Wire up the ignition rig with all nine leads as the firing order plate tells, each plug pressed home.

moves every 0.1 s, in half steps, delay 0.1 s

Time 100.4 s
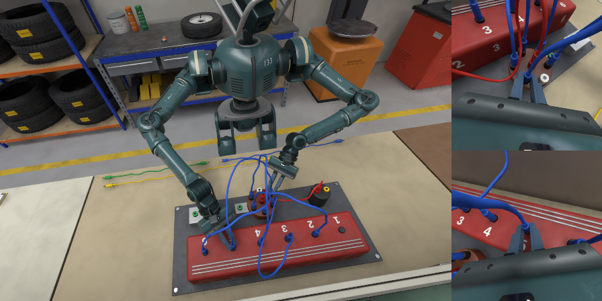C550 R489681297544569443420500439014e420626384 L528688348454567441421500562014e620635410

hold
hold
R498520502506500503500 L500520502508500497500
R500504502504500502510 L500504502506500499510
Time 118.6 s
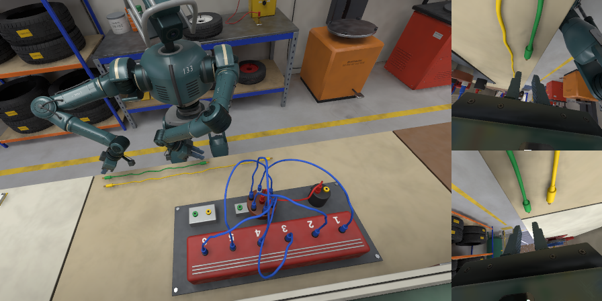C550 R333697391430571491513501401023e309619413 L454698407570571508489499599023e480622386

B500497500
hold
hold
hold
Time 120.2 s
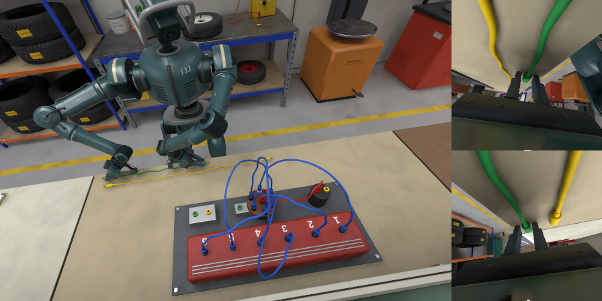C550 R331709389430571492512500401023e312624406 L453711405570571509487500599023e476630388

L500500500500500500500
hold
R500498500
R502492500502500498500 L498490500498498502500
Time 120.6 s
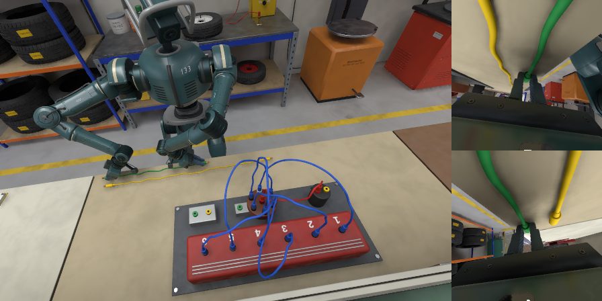C550 R331709389430571491512500401014e312624406 L453711405570571509487500599014e476630388

R504482500502500496500 L498478500494494505500
R508464499499502492500e479488530 L496460498489490507500
R514448496499502490500e476486537 L496444496483486510500
R525440491500502486500 L499440490479482510500
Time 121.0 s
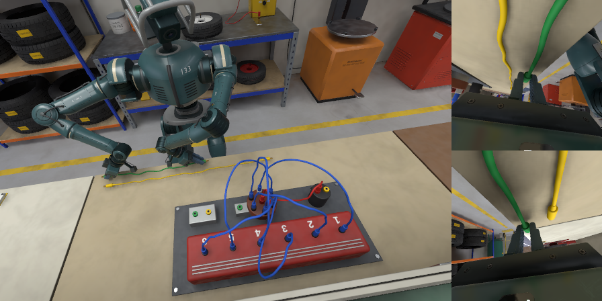C550 R332705389432573492511500401014e310623409 L453706405567573509483504598014e478626387

R538438482500502480500 L508442483477478513500
R549440474499504476500 L514446480477476515500
R557442470499504474500 L518452478477478515500
R559444467501504472500 L519454476475478513500
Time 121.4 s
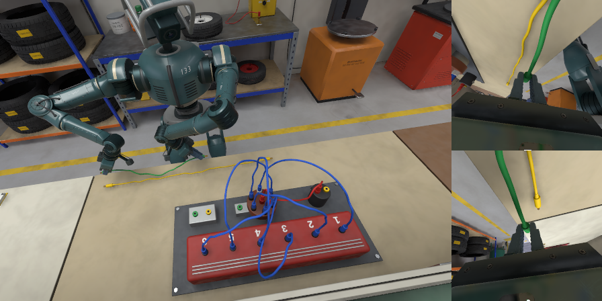C550 R340691385444582493509498400014e307618414 L454693402559581506466518592014e488615385

R559444467501504472500 L519452476475478515500
R561444467499504472500 L519452476475478515500
R561446465499504472500 L519454476475476515500
R562454465501504472500 L519454476475476515500
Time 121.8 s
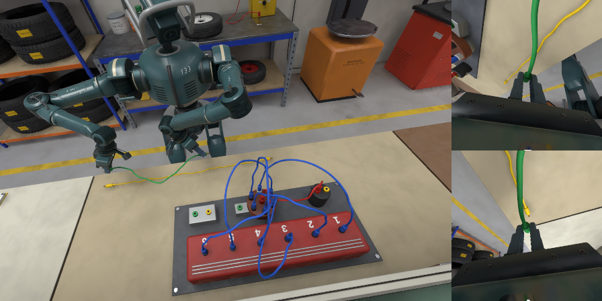C550 R354679378462592494506496400014e308614412 L458682396549587499449530580014e500605387

R566464462499504472500e517478474 L519454476475478513500
R572478462499504472500 L521462473475478513500
R576492459499504472500 L525472469475478515500
R578500457499502472500 L528486463475478515500
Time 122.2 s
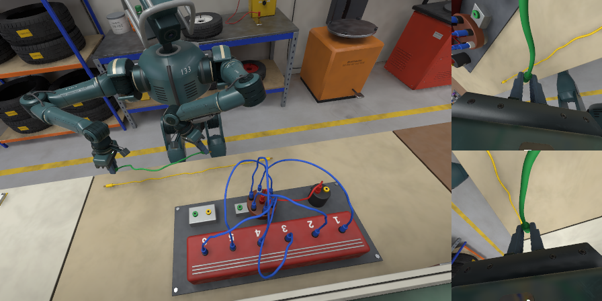C550 R368670370483598495502495400014e311610406 L463673391540591490432537563014e511597391

R580504457499502472500 L532498458475478515500
R580504457499504472500 L533504456475478515500
R580504459499504470500 L533506454474478515500
R580502459499504470500 L533506454473478513500e540502520
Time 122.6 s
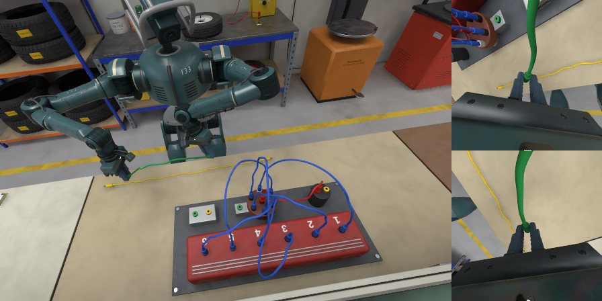C550 R386671361504600495498495400014e318610398 L470671382532592479418538543014e523596396

R578504457499504472500 L535508456475478513500e543504521
R578504457499502472500 L533508454475478515500e541510522
R580504457499502472500 L533508454475478515500e539514522
R580502457499504472500 L535504454475476515500e535514522
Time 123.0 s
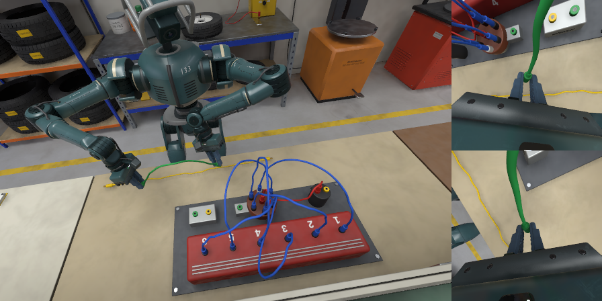C550 R401671353522597495495496400014e325613391 L476673373528590468410536523014e532597400

R580502459499504472500 L535504454475476515500
R580502457499504470500 L533506454474478515500
R580504457499504472500 L533508454474478515500
R578504459499504472500 L533506454475478515500
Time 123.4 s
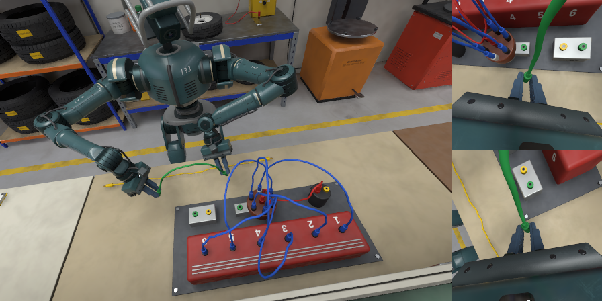C550 R422672342545589493491497400014e333618384 L485674361525585454404526497014e540601405

R578508461499504472500 L535508452475478515500
R575518468499504476500 L532518448475478515500
R572530474498502480500 L532528444475478513500e506526501
R564540483498502484500 L528538443477482513500
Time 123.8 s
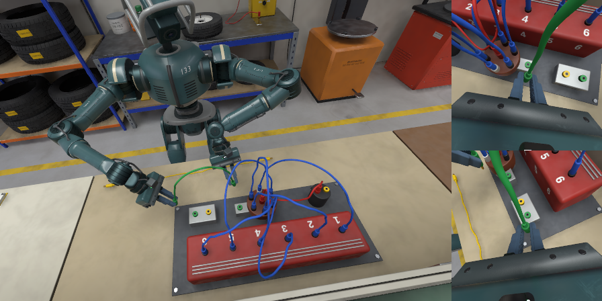C550 R439674333562578492488499401014e343626380 L493677351525578443404513477014e544607408

R555544490498502486500 L522544443481484510500
R540534496499502492500 L515538458487488508500
R522522498500500496500 L509524475492494505500
R510510499500500498500 L505510489496498502500
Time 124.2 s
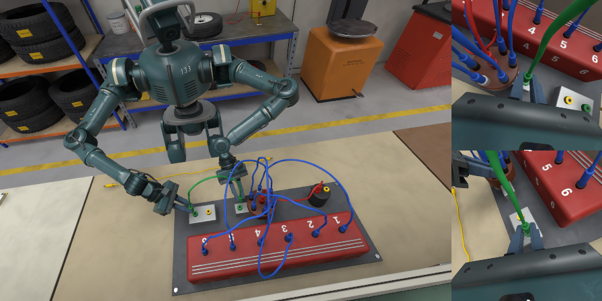C550 R451682330569571491486500401014e352634378 L498686339527571435407502463014e543614407

hold
hold
hold
R496506504 L496506500
R495510507 L492512503502500502500
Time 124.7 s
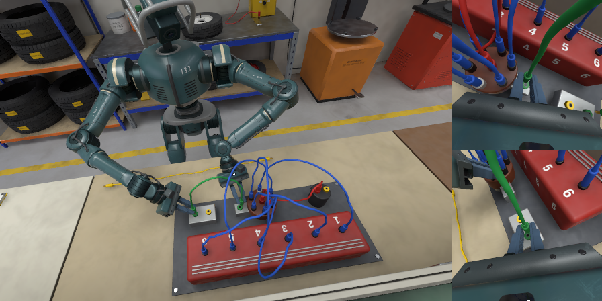C550 R453684330570571490486500401014e353635378 L499687338527571434407500463014e543616407

R495512507 L490512503
R494512505 L490510503502500502500
R496510504 L494510503502500500500
R498510502 L498510500
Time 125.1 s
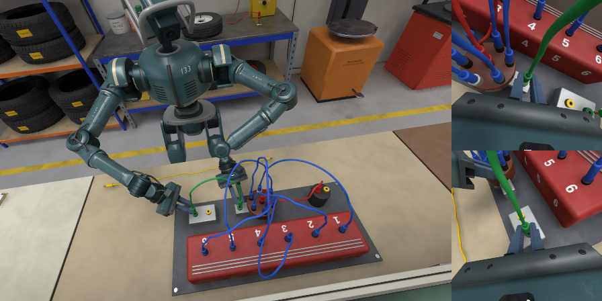C550 R451686332570571490486500401014e352636378 L497690338526572435407500462014e542617406

R498512500 L500510500
R500514500 L500514500
R500520500 L500520500
R500526500498500500500e504506500 L500528500e493510495
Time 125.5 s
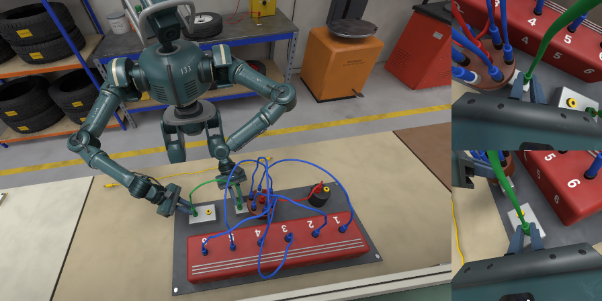C550 R451689332570571491486500401014e352637379 L497692338526572436407500463014e541618405

R498534500498500502500 L498536502504500502500e491510493
R498544500501500506500 L498542502508500503500
R498542500503500508500 L498544504
R498546500 L496546504509502505500
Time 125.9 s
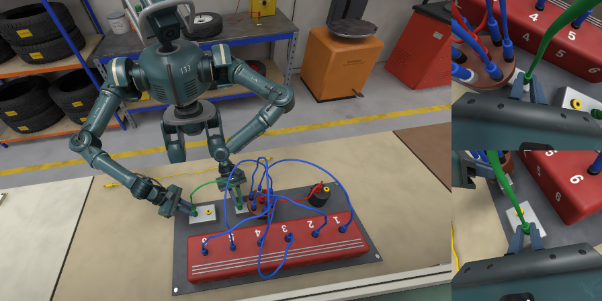C550 R451691332571570489486499401014e353638379 L497695338527571435408500462014e540620404

R496540500
hold
hold
R498520500503500506500 L498522502508502503500
